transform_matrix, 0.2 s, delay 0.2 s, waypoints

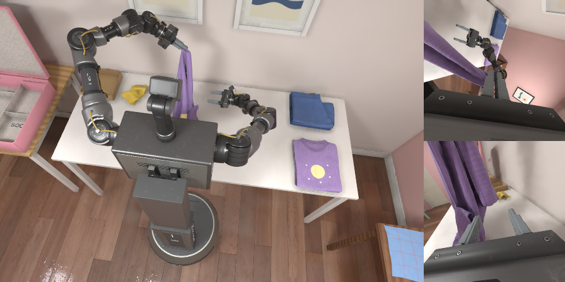R 628 -100 1022, 14 97 -18, 99 -14 0, 60. L 608 42 1401, -3 -82 -57, 6 -58 82, 4. Base. Camera -412 -193 2344, 48 3 -88, 13 -99 4
right matrix: 0.028 0.990 0.142 0.628 0.178 -0.144 0.973 -0.100 0.984 -0.002 -0.180 1.022; gripper: 0.060
left matrix: 0.998 0.059 -0.032 0.608 0.008 -0.575 -0.818 0.042 -0.067 0.816 -0.574 1.401; gripper: 0.004
base: 0.000 0.000 0.000

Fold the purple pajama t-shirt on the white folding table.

right matrix: 0.024 0.985 0.169 0.628 0.151 -0.170 0.974 -0.091 0.988 0.002 -0.153 1.011
left matrix: 0.997 0.069 -0.032 0.607 0.015 -0.582 -0.813 0.042 -0.075 0.810 -0.581 1.401; gripper: 0.000
base: 0.000 0.000 0.002
